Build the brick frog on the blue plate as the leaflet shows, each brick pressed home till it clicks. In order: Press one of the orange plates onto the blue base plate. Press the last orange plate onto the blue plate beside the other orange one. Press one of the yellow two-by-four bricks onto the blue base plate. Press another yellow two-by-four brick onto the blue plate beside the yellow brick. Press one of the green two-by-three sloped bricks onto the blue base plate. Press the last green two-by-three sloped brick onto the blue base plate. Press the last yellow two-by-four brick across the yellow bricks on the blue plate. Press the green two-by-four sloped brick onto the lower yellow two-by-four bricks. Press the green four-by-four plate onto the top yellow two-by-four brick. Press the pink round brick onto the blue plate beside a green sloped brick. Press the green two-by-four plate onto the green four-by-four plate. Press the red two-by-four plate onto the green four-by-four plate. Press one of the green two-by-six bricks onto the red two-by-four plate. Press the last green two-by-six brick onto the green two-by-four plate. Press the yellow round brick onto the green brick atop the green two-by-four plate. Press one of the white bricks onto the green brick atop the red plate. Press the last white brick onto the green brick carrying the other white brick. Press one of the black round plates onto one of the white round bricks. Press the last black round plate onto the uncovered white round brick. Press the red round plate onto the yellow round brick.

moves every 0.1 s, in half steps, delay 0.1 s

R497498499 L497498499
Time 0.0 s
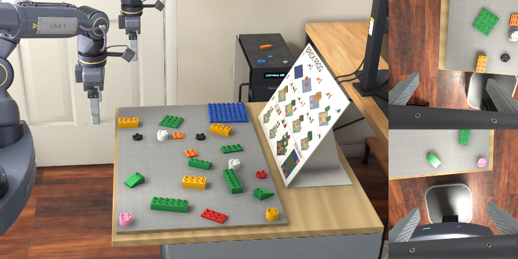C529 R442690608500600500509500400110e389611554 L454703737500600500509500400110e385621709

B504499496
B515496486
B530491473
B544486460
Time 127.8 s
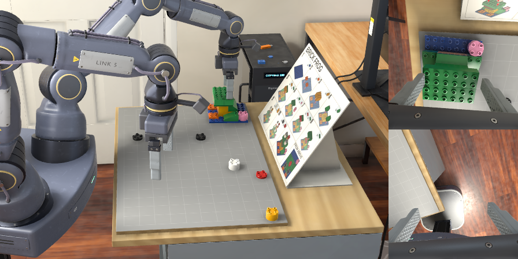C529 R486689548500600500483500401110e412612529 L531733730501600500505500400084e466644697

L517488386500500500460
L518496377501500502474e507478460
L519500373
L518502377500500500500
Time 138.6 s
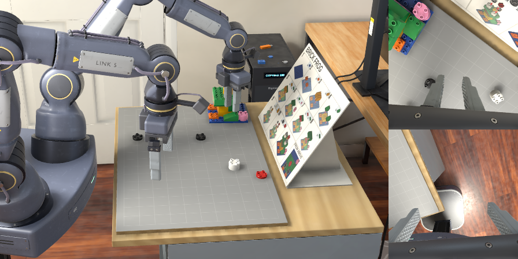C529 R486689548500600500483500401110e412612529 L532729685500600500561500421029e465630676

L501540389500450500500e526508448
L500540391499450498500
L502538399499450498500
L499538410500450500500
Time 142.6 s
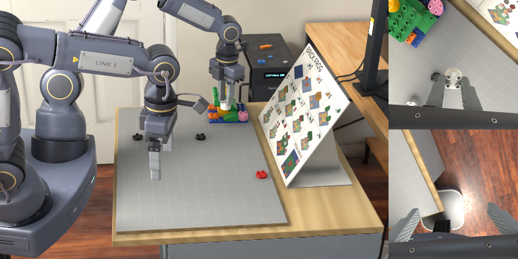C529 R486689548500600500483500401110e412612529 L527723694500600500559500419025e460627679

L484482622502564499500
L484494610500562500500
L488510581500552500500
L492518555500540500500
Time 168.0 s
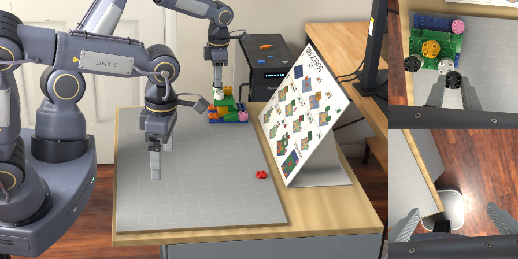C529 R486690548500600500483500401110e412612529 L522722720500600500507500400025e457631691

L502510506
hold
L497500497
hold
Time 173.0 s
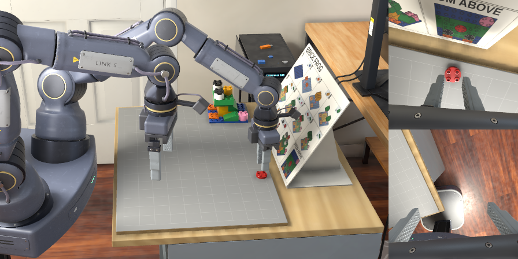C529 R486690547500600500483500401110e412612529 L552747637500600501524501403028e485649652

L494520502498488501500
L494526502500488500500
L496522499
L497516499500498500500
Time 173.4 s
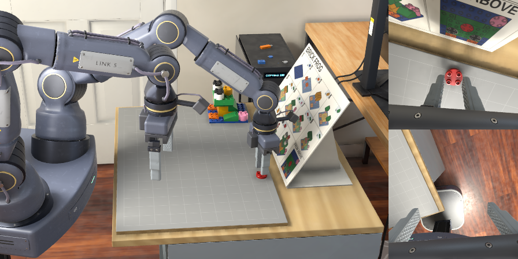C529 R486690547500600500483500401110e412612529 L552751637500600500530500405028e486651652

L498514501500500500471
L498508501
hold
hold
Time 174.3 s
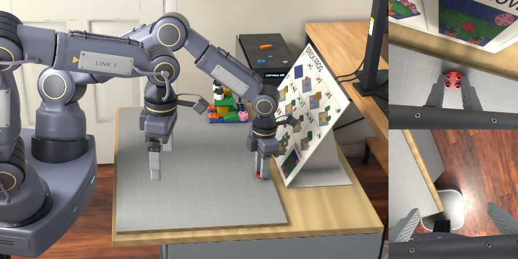C529 R486690547500600500483500401110e412612529 L552754637500600500530500405025e487652652

L492434530500502500500
L485432559500504500500
L480438590500506500500
L476452604500508500500
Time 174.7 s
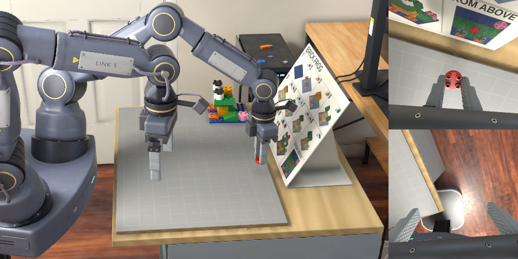C529 R486690547500600500483500401110e412612529 L550742643500600500529500404025e483645656

L473460615500508500500
L472460618500508500500
L473460615501508502500
L473462615501510502500
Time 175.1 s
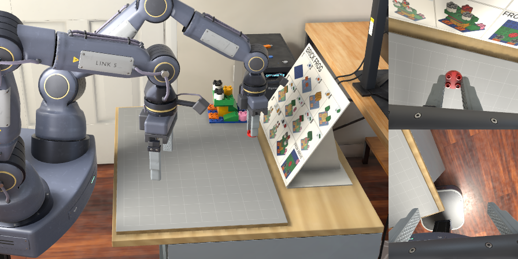C529 R486690547500600500483500401110e412612529 L545733665501600500523500403025e475638668

L473462615500510500500
L472464613500508500500
L473466615500508500500
L474472617500508500500
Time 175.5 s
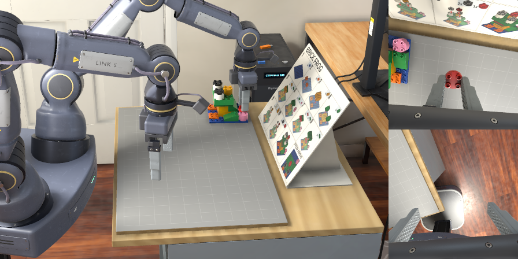C529 R486689548500600500483500401110e412612529 L540726689500600499517499401025e469635679

L472482618500508500500
L472488620502508499500
L474496613502510499500
L476500599500508500500
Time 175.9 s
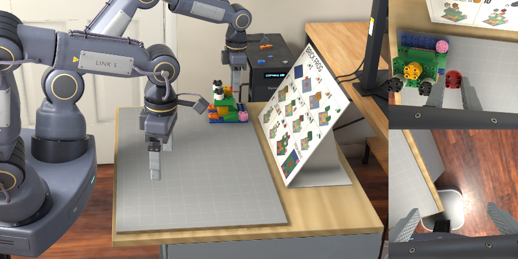C529 R486689548500600500483500401110e412612529 L535722714500600499511499401025e465636688

L481510573500506500500
L488518548502506499500
L494518521
L497510505
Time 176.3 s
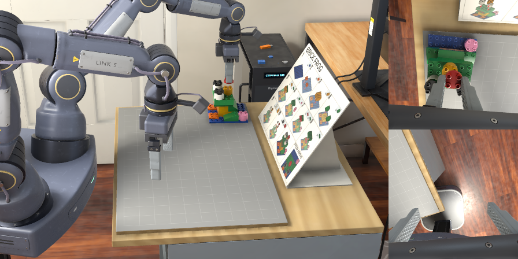C529 R486689548500600500483500401110e412612529 L531724731500600499505499400025e465641695

L497502499
hold
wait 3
L499498496
hold
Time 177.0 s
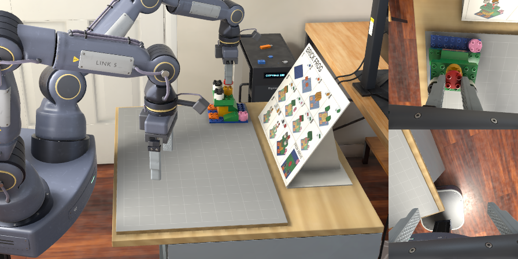C529 R486689548500600500483500401110e412612529 L531725732500600500505500400025e465642695

hold
hold
L497508499
L495518497
L495518497
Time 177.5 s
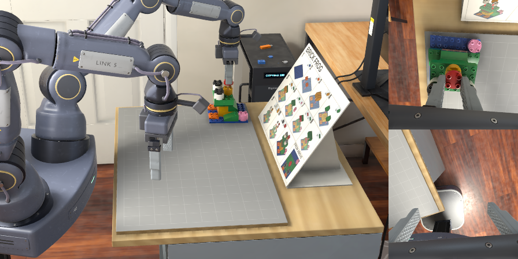C529 R486689548500600500483500401110e412612529 L531726731500600500505500400025e466642695

L497510499
L498512501
L497516499
L497516499
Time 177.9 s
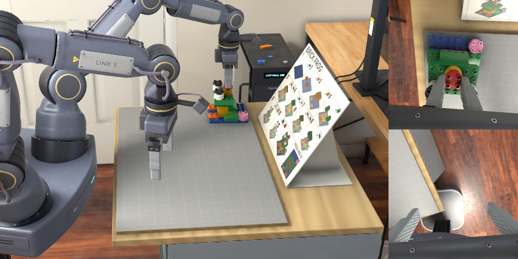C529 R486689548500600500483500401110e412612529 L531729731500600500505500400025e466643696

hold
hold
L497504499498500501510
L497500499498500501509
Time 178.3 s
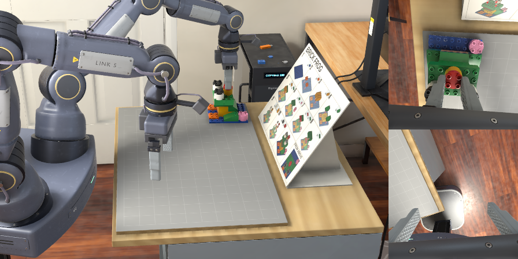C529 R486690547500600500483500401110e412612529 L531730731501600500505500400025e466643696

L497498499
hold
hold
L498494501
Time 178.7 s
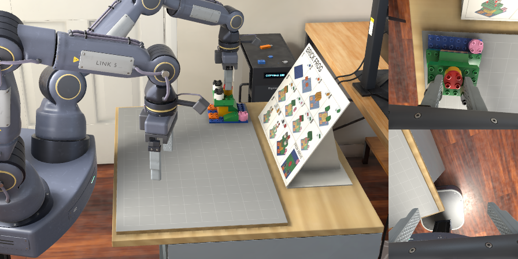C529 R486690548500600500483500401110e412612529 L531730731500600499505499400034e466643696

L498476501
L496454508502500499540
L490440536502500499540
L484440570500500500540
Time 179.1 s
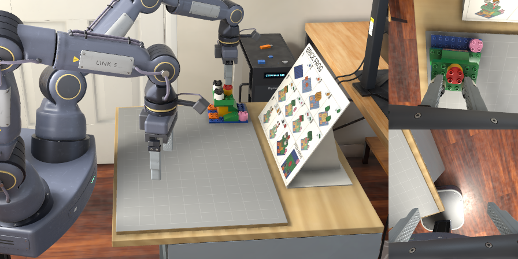C529 R486689548500600500483500401110e412612529 L531724733501600500505500400034e465642696

L478448599500500500540
L478460603500500500540
L479470588500500500540
L485478565500500500529
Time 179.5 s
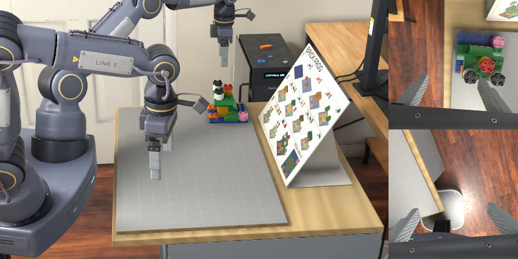C529 R486689548500600500483500401110e412612529 L527714752500600500505500400088e465648702

L488482550
L488486543
L489490531
Le514552510
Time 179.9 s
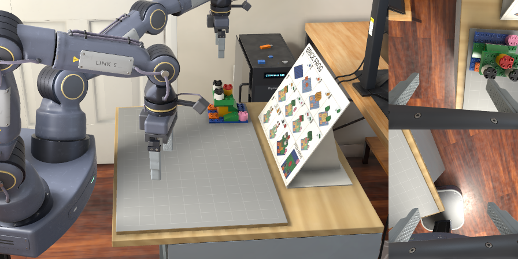C529 R486689548500600500483500401110e412612529 L524711763500600500505500400109e468662709

hold
hold
hold
hold
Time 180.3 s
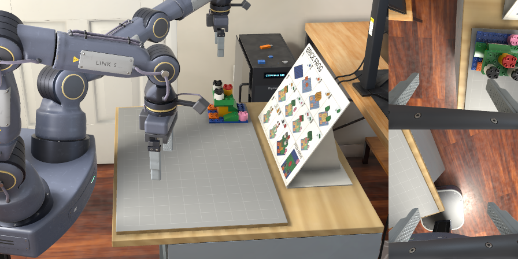C529 R486689548500600500483500401110e412612529 L524711764500600500505500400109e470669710

hold
hold
hold
hold
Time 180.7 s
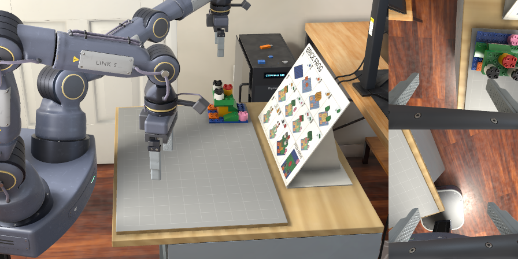C529 R486689548500600500483500401110e412612529 L524711764500600500505500400109e470669710

hold
hold
hold
hold
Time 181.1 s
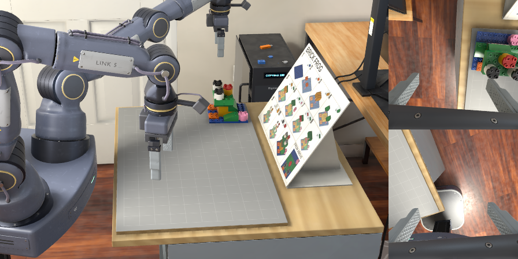C529 R486689548500600500483500401110e412612529 L524711764500600500505500400109e470669710

done
